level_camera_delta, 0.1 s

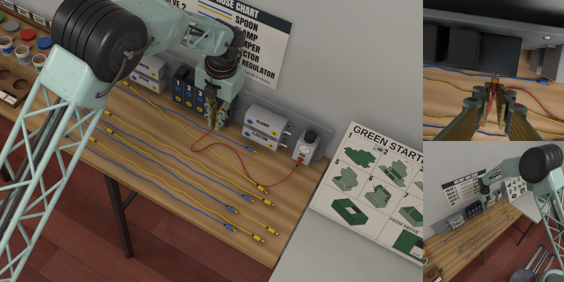R 76 1158 889, 1 100 0, 86 0 -51, 11. Base. Camera 2098, 4 82 57, 100 -5 0

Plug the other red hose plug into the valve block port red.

R501500502500500500489 B500500500
